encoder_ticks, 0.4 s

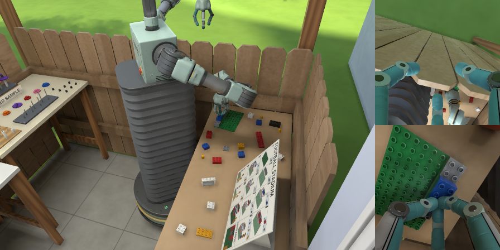R joints 62 28 -99 116 -153 98 108, 354 -85 61, 1 0 -100, -70 71 -1, 0, tips 0 -7 144, 7 4 145, -6 5 145. L joints 110 54 -76 116 -123 145 20, 383 271 479, 0 0 -100, 99 17 0, 59, tips 0 38 147, 33 -19 147, -33 -19 147. Torso joints 485. Base. Camera -189 -1223 1014, 21 74 -64, 95 -32 -5
2757,2364,918,3369,309,3166,3276,0,0,-7,144,7,4,145,-6,5,145,3302,2662,1188,3368,652,3703,2278,59,0,38,147,33,-19,147,-33,-19,147,485,0,0,2048

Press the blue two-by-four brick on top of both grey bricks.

2743,2361,913,3350,306,3154,3271,13,0,9,135,-15,-8,129,14,-9,130,3303,2661,1186,3365,652,3704,2276,60,0,38,147,33,-19,147,-33,-19,147,484,0,0,2048
